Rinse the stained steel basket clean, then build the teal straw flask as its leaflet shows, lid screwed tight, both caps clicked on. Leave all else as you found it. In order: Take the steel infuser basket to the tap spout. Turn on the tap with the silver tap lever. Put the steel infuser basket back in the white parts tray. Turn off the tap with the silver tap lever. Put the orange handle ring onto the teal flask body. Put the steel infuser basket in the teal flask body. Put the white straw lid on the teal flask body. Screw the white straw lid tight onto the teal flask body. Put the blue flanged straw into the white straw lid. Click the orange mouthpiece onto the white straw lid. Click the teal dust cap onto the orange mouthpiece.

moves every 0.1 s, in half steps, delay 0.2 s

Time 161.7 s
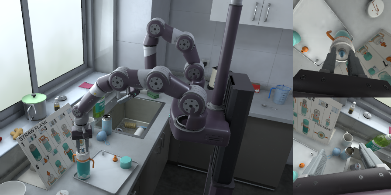C525 R467663602423561517487459590081e516560591 L431705524500600500403500476030e480600509

L536440532502498501500
L557450551500496500500
L568482562501496498500
L568524562501496498500
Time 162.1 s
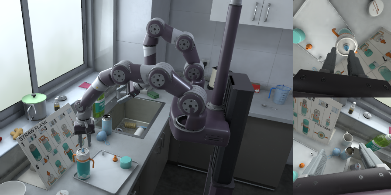C525 R467663601423561517487459590081e516560591 L437696528499600500403499475030e485588513

L563556559500494497500
L557570554500494500500
L556576549500494500500
L556576549
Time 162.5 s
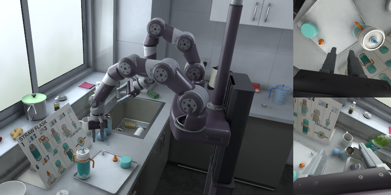C525 R467663602423561517487459590081e516560591 L452705543500600500404500471030e489592523

L557576547503496500500
L556578549503494500500
L548570543
R501498498 L538554533502498501500
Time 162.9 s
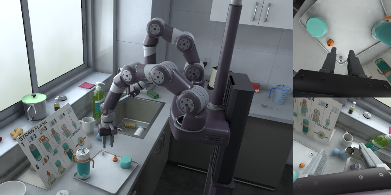C525 R467663602423561517487459590081e516560591 L462720552500600500405500468030e493606532

L525532521502498501500
L514512508
L504502501
hold
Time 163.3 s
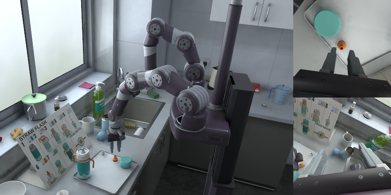C525 R467663602423561517487459590081e516560591 L469730559500600500406500466030e496613537

hold
hold
L501518498
L498536499
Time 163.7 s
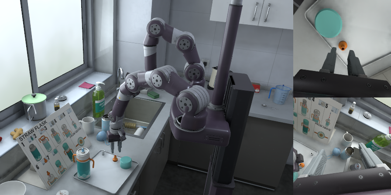C525 R467663602423561517487459590081e516560591 L469730559500600500406500466030e496613536

L498542499
L500536500
L502530497
L502524497
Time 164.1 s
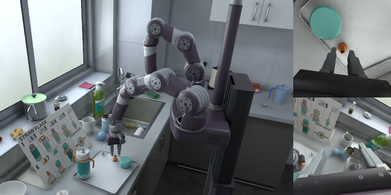C525 R467663602423561517487459590081e516560591 L469738559500600500406500466030e496622536

L501514498
hold
hold
hold
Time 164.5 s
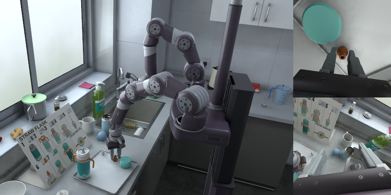C525 R467663602423561517487459590081e516560591 L469742559500600500406500466030e496625536

L502498497500500500470
hold
hold
hold
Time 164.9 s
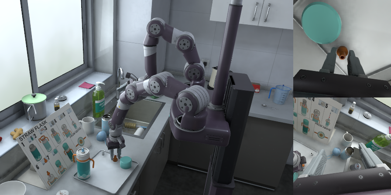C525 R467663602423561517487459590081e516560591 L469742559500600500406500466013e496625536

L500482497
L495454494500498500500
L483432483500494500500
L471424469500488500500
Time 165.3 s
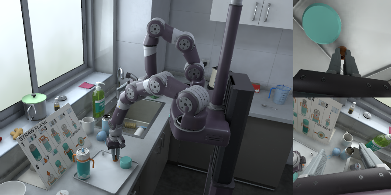C525 R467663602423561517487459590081e516560591 L468738559500600500406500465013e495621536

L461422459500486500500
L457422456498486499500
L459422455498484499500
L457422456498484499500
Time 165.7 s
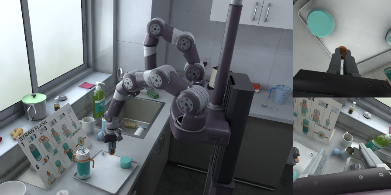C525 R467663602423561517487459590081e516560591 L460722551500600501410500457013e491605530

L457420456498486499500
L457420456498486499500
L455426453500484500500
L451434449499482502500
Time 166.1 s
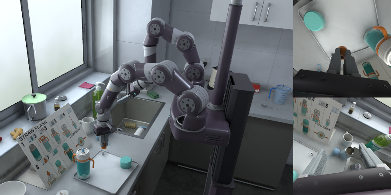C525 R467663602423561517487459590081e516560591 L451705542500600501415500447013e488592522

L444448444497482500500
L437470437498482499500
L442492440500482500500
L455506453499486502500
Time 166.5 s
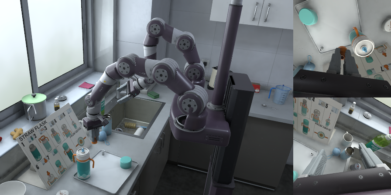C525 R467663602423561517487459590081e516560591 L439694530500600500423500436013e485588513

L472506470499492502500
L489502487
hold
hold
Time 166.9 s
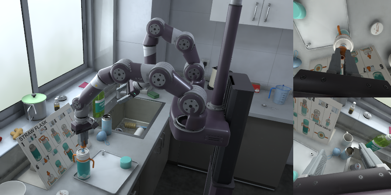C525 R467663601423561517487459590081e516560591 L432695523500600500428500431013e481592509

hold
hold
L501504498
L503510500
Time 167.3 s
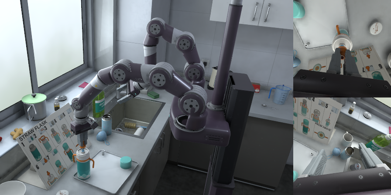C525 R467663602423561517487459590081e516560591 L432695523500600500428500431013e482592509

L503514500
L503516500
L503518500
L503518500
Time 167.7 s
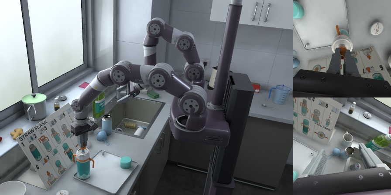C525 R467663602423561517487459590081e516560591 L432698523500600500428500431013e481594509

L501512498
L501510498
L503508500
L503508500
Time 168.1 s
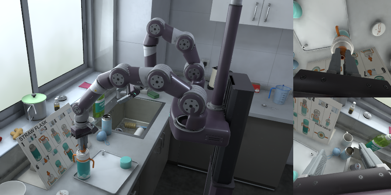C525 R467663602423561517487459590081e516560591 L432702523500600500428500431013e480597509

L503510500
L504514498
L504518498
L504518498
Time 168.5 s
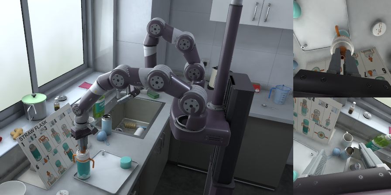C525 R467663602423561517487459590081e516560591 L432703524500600500428500431013e480598509

L504516498
hold
L504508498
L504504498
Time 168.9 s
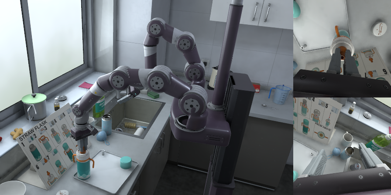C525 R467663602423561517487459590081e516560591 L432704524500600500428500431013e480599509

L504502498
hold
hold
L503498500
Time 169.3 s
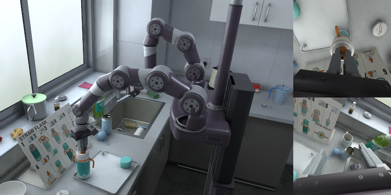C525 R467663602423561517487459590081e516560591 L432704524500600500428500431013e480599509

hold
hold
hold
L503498500500500500540
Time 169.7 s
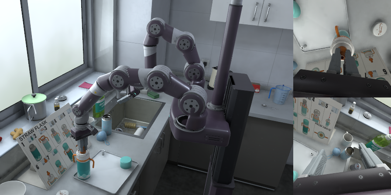C525 R467663602423561517487459590081e516560591 L432704524500600500428500431013e480599509

L503498500500500500540
L501498498500500500529
hold
L503496500
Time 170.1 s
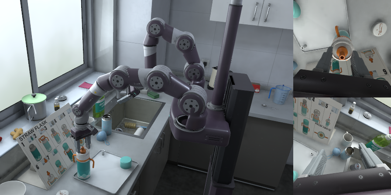C525 R467663602423561517487459590081e516560591 L432704524500600500428500431057e480599509

L512478504
L523454509502502501500
L547446520502508501500
L572456533500514500500
